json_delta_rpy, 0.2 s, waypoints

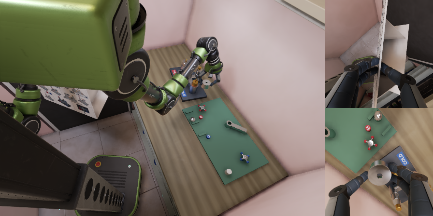R 469 -603 1026, -2 0 -100, 25 97 0, 41, tips 0 -29 145, 12 29 146, -12 28 147. L 406 223 1072, -4 29 -96, 94 -32 -13, 0, tips 0 7 144, 12 -6 146, -12 -7 146. Base. Camera -175 -321 1671, 56 -4 -82, 5 -100 8

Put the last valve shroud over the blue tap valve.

{"right": {"position": {"x": 48.5, "y": 32.0, "z": 8.5}, "rotation": {"roll": 0.1, "pitch": 0.1, "yaw": -2.0}, "grip": 0.21, "thumb": {"thumb_x": 0.0, "thumb_y": 11.0, "thumb_z": -2.8}, "index": {"index_x": 0.0, "index_y": -10.3, "index_z": -2.2}, "middle": {"middle_x": 0.0, "middle_y": -9.4, "middle_z": -1.8}}, "left": {"position": {"x": -0.2, "y": 0.0, "z": 1.1}, "rotation": {"roll": -0.1, "pitch": -0.1, "yaw": 0.0}, "thumb": {"thumb_x": 0.0, "thumb_y": -24.6, "thumb_z": -14.5}, "index": {"index_x": 0.0, "index_y": 22.1, "index_z": -13.0}, "middle": {"middle_x": 0.0, "middle_y": 23.4, "middle_z": -13.5}}, "base": {"forward": 0.1, "left": -0.1, "turn_left": 0.0}}
